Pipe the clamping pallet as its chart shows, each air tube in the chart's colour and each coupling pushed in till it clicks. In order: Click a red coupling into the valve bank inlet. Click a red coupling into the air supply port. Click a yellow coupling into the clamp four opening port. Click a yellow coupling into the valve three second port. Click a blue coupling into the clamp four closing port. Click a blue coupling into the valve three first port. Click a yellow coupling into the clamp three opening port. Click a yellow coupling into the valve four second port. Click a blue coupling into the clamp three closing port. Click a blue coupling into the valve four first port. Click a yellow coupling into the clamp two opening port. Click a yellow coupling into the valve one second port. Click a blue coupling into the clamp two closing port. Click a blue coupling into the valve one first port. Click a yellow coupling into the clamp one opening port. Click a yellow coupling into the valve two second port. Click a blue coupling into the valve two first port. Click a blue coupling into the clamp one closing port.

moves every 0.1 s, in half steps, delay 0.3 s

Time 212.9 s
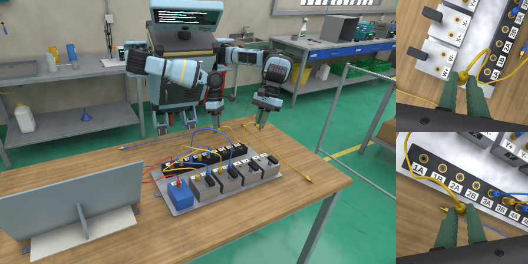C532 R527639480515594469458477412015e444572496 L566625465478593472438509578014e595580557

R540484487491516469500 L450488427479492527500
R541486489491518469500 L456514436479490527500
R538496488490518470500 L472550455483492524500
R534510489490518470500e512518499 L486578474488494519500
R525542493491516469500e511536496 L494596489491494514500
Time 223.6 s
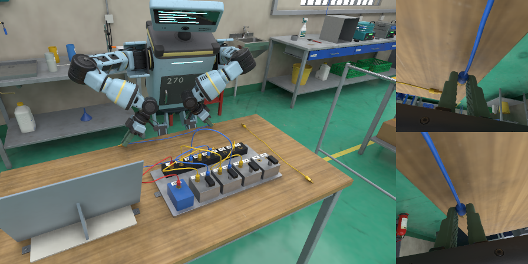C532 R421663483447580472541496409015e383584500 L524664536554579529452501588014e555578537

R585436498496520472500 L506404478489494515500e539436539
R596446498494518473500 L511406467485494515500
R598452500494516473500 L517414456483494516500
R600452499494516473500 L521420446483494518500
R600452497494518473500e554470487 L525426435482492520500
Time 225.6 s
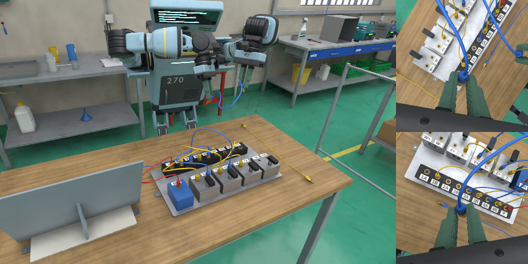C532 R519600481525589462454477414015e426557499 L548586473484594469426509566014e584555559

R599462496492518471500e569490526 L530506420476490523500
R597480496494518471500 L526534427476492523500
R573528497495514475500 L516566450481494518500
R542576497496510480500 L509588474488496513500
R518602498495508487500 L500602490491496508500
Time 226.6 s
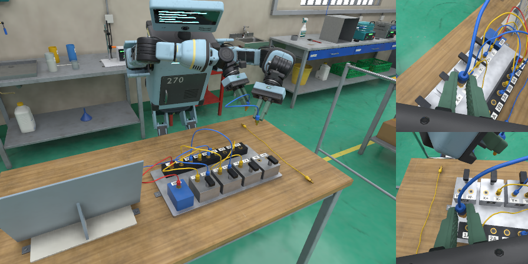C532 R554609479546570446428494431015e452563503 L558608445462570439416503555014e590578554

R500604500498504492500e512560491 L500600500495498505500e511576506
R500602500498504492500e513564493 L500600500495498507500e505568505
R500584500499504494500e509554496 L500578498495498505500
R500560500499504496500 L500558500
R500530500500502498500 L500528500498500500500
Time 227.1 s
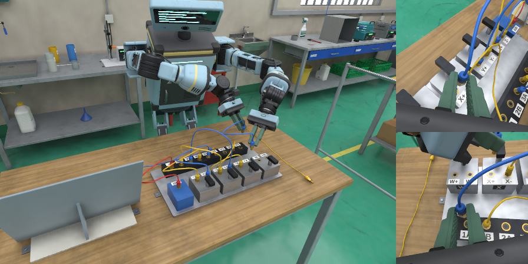C532 R554638479548566443425498434015e455577499 L558636445460566436415500553014e594593556

L500510500
hold
hold
hold
hold
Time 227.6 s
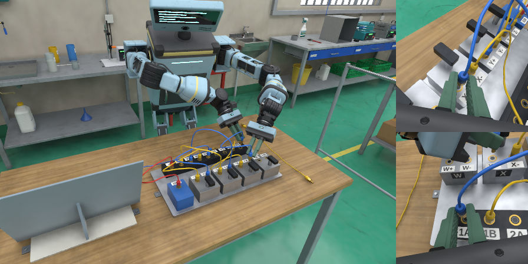C532 R554649479549565442424499435015e456587499 L558646445459564435415500553014e594601556

R500508500500500498500 L500506500
R500516500 L500514500
R498518500 L500518500
R500516500 L500514498
R500516502 L500514500
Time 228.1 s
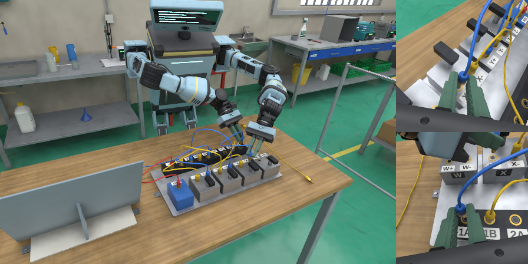C532 R554650479549564441424500435015e456587499 L558647445459564435415500553014e594601556

R500516502 L500516500
R500518500 L500520500
R500526500502500502500 L500526500502500500500
R500532500 L500534500504500499500
R500534500505500503500e507510503 L500536500505500497500
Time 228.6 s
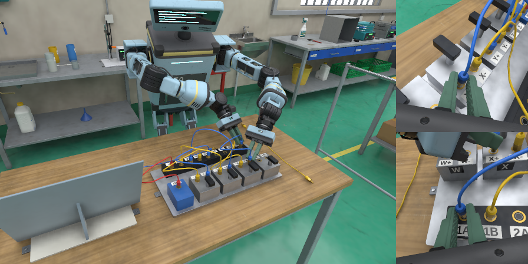C532 R554654479550564441424500435015e457590498 L558651445459564434415500553014e594604556

R500534500 L500536500507500496500
R500522500 L500530500
R500510500 L500512500504502499500
R500500500503500504500 L500500500502502500500
R500496500 L500498500
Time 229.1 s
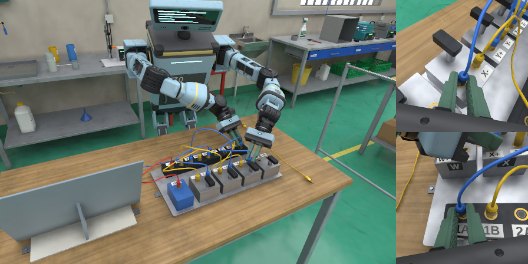C532 R554657479550563441423500436015e457592499 L558653445460564434415500552014e593605556

R498496500502500500500
L500498500500500500500
hold
R500496502498500500511 L500498500500500500511
hold
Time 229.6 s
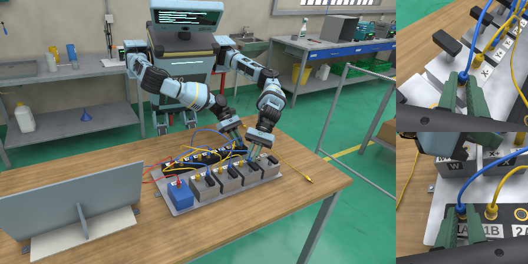C532 R554657479550564442424501436015e457592499 L558653445459564435415500553014e593605556

R498500502
hold
R500498498 L500498500
R498480502 L501480504
R495456505 L504456507
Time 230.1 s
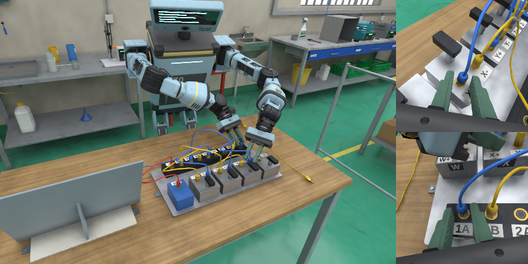C532 R554656479550564441424500435026e457592499 L558653445459564435415500553025e593605556

R492430510e485450497 L507428513
R488408511e484434499 L510410516
R488398513e478432501 L510398516
R489400515e480436504 L510400516
R488402513e479436506 L509400514
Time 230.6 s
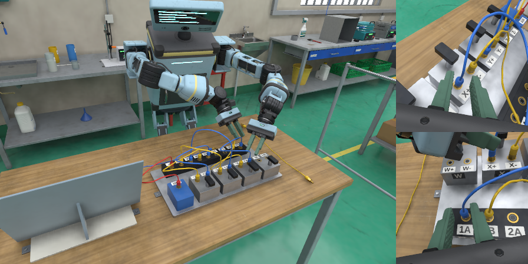C532 R553645480550564441424500435026e455586498 L559641447459564435415500553025e596600557

R488402513 L509400514
R490398510 L507398515
R488400513 L510400516
R488400513e483446516 L510400516e498446509
R490404510e483448518 L509404514
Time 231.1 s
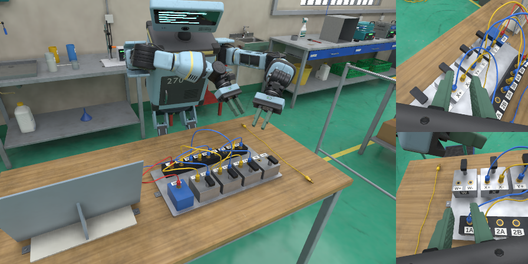C532 R550617484550564441424500435026e449568499 L562614451459564435415500553025e600586561

R492420510e487460515 L506420511
R493448508e492474512 L504448507
R498470502e497486507 L503470504
R500490500 L502492502
L502500500
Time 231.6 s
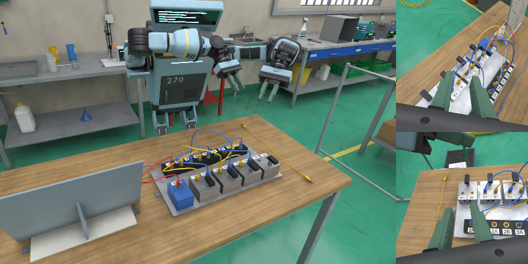C532 R547593488550564442424500435026e445555503 L564590455459564435415500553025e600573564

hold
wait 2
B503500504
B509502515
B519504532
B528507547
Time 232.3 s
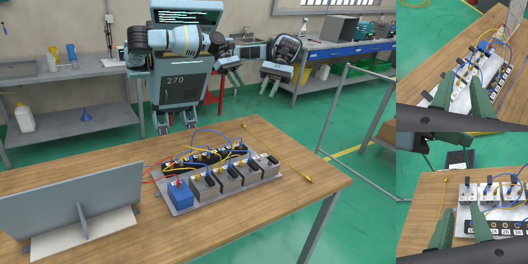C532 R547590488550564442424500435026e444553504 L564587455459564435415500553025e599572564

B535509559
B539510565
B540511569
B538511566
B534509559
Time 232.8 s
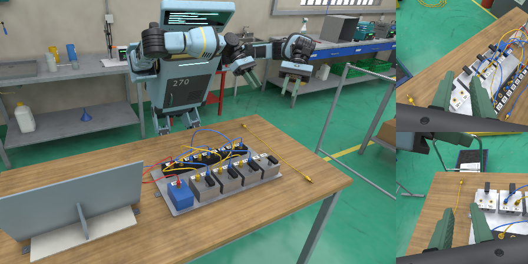C532 R568590488557564449433500426026e465553491 L590587458468564430409500541025e611572572

B528507548
R496498501500500500500 B519505533
B509502516
hold
hold
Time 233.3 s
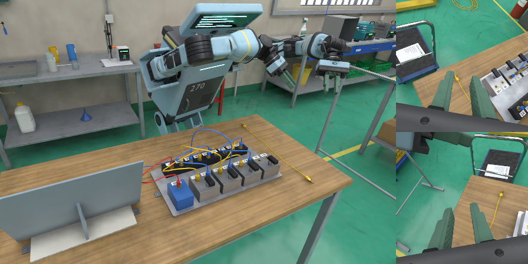C532 R607591497567564463452500413026e505553477 L635588473485564425402499519025e629572588

hold
hold
hold
hold
hold
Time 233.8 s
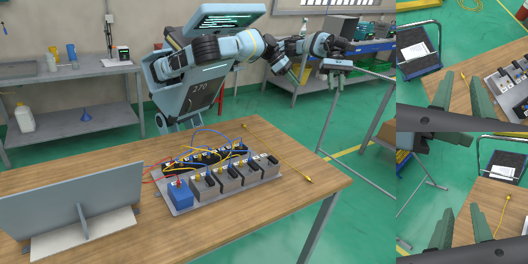C532 R610590499568564465454500411026e509553476 L639587476487564424401500517025e630572590

R500500500
hold
hold
R501506496496496503500 L501502506504498501500
R501512487493490506500 L501506514508498500500
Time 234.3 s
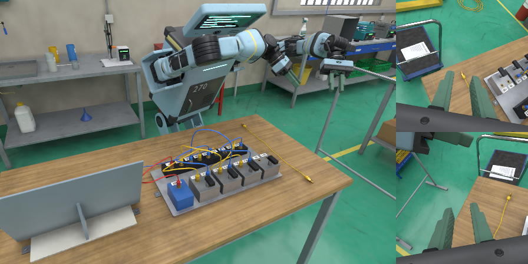C532 R610590499568564465454500411026e509553475 L639587476487564424401500516025e630572590

R504522479488484511500 L503510524515496501500
R506530472482478514500 L505514534521494504500
R506532468479474517500 L506514540525492503500
R506532468479474517500 L504516540525492503500
R506532472479474517500 L502514538525494503500
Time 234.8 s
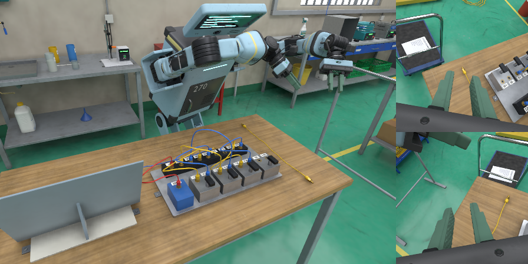C532 R611593497568565466460494408026e509555474 L640589479488568428401498515025e630571591

R504532473479472517500 L504516538526494505500
R504528473479472517500 L504514538525494503500
R504528473479474517500 L504514540525492503500
R505528474479474517500 L504516540525492503500
R505526474479474517500 L502516538525492503500
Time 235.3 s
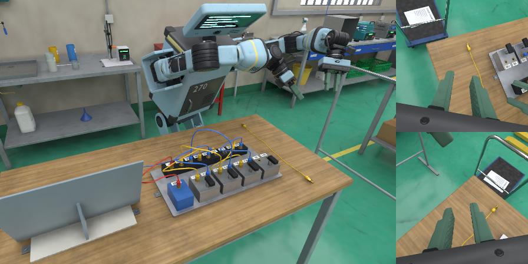C532 R613602489565569469487471405026e508559471 L641593489490583445401492507025e629567592

R505526476479474517500 L496518540525494503500
R505526476479474517500 L492520539525494503500
R503526477479474517500 L488524541526492505500
R503524475479474517500 L482524541526492505500
R503524475479474517500 L476526540525494503500
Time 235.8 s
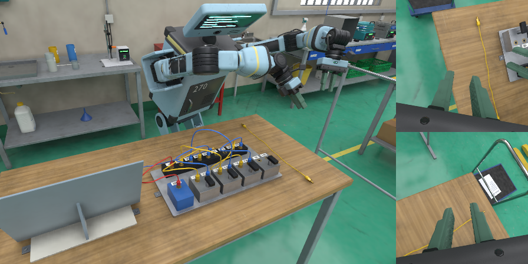C532 R614609482561574471515453413026e509562470 L642597500491593464401489498025e628564592

R503524477479472517500 L469528539525494503500
R504524479479472517500 L464532540523492503500e501494506
R505524476479474517500 L457536540523492503500e501494504
R505524476479474517500 L451538539523494503500
R503524477479474517503 L446540536523494503500
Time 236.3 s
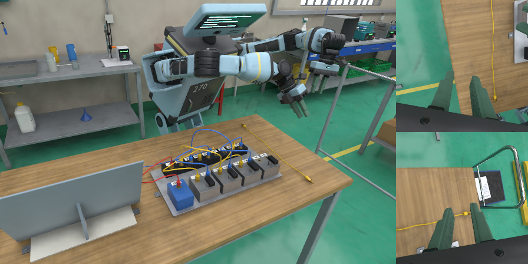C532 R615616475556577471544442431026e511565470 L636604511489598486401487488025e628563593

R503524475477474517500 L443540532523494503500
R503524475479474517500 L443538530521494504500
R505524474479474517500 L443538528517496505500
R505524474479474517500 L440538527517496503500
R505526474479474517500 L440538525517496503500
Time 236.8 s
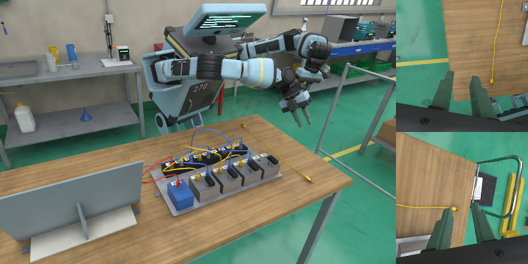C532 R616622468551580468567440457029e513568471 L623614521487599506403488479025e629563594

R504526473479474517500 L439538523517494503500e495500485
R505526474479474517500 L439538523515494503500
R505526474479474517500 L439536523515496503500
R504526473479474517500 L439536523515496503500
R504528471479474517500 L440538525515496503500
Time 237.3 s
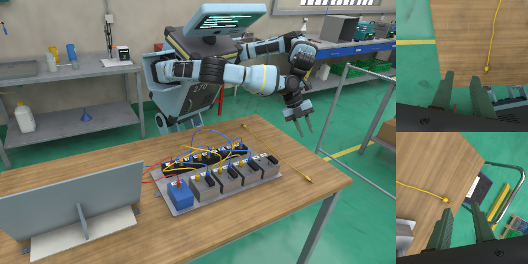C532 R617629461547581464584446487029e516572472 L607625528484596521404490473025e629565592

R506528470479474517500 L442536524515496503500
R506528470479472517500 L439536523517496503500
R506530468479472517500 L441538523517494503500
R507534466479474517500 L443540522517494503500
R506540472479474517500 L447546521517494503500
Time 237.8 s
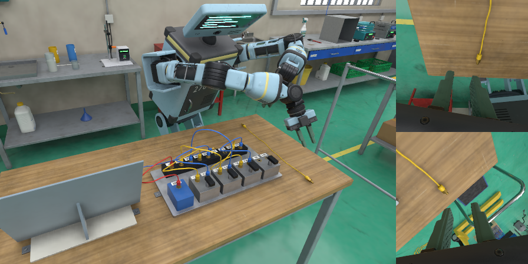C532 R619637454543581459590461518029e520576474 L590635534481592534406492468025e628568586

R506548478479474515500 L453554520519494502500e488526464
R503558485479474515500 L466560513519494504500
R501564494479474517500 L481564508521494504500
R500558498482478514500 L493558506517496503500
R500544498486484511500 L498544502513496501500
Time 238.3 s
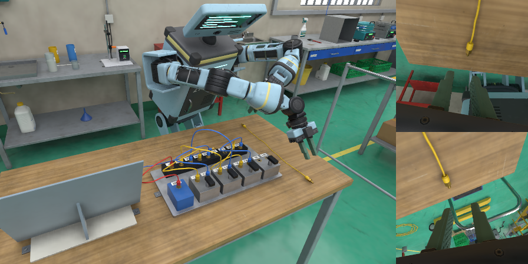C532 R620647446541579454587482547029e523584476 L575647541477585548408496462025e625574577

R500524500491490506500 L498526500
L500510500502498502500
R500500500
L500500500500500500500
hold
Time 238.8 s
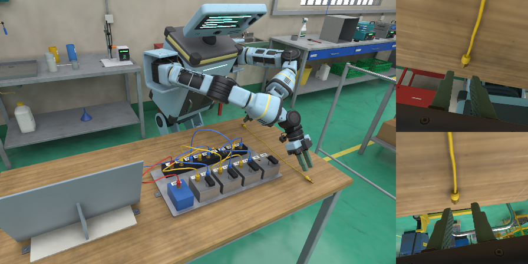C532 R620660445540577450578500563029e526591478 L573660542473577558409500458025e623584570

hold
L500500502
L502500502
hold
hold
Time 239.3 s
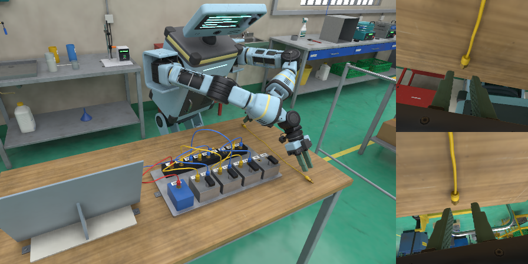C532 R620660445541577450578500563029e526591478 L573660542472577558410500457025e623585570

hold
R500514490 L493516508500498500500
R501528477 L488534513
R502534479500502500500 L488540513500498500500
R505528485 L492534510500498500500
R505524493 L495526507
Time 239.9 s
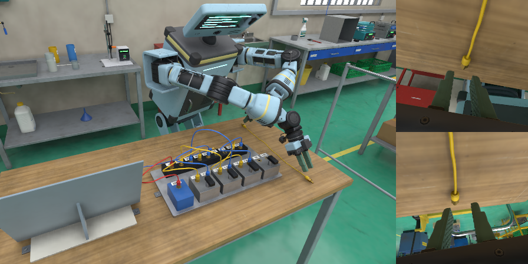C532 R620661444541576450578500563029e526592478 L572661543472577558410500457025e623585571

R503516495 L497518505
R502508498 L498510502
hold
hold
R500502502500500500472 L500500500500500500475
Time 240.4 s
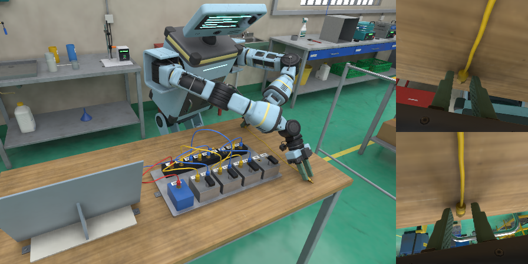C532 R621668440540576450578500562029e528600481 L570670545471577558410500456025e623590570

hold
R500500500
hold
hold
hold
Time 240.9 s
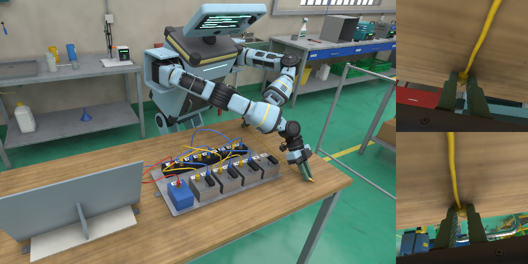C532 R621669440540576450578500562015e528600481 L570670545472577558410500456015e623591570

R500478500504502499500 L505482495498500498500
R500452500505506497500 L510462490496500499500
R500424500509512492500 L513440485494502499500e505458513
R498408500511514492500 L515428485492504500500e503450514
R500394500512514491500e487432488 L518418480492504500500e501444516
R498398500512514491500 L520420479492502500500
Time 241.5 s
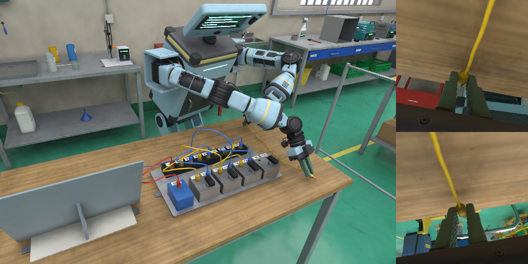C532 R621662440540577451580497560015e527597480 L572665544472578556410499456014e624588571

R498396502512516491500 L520420477491502498500
R495396507514518491500 L520418479491502498500
R490400519516520488500 L523420481491504498500
R482404530518522486500 L528422480489504498500
R474416542518524486500 L541432481485506499500
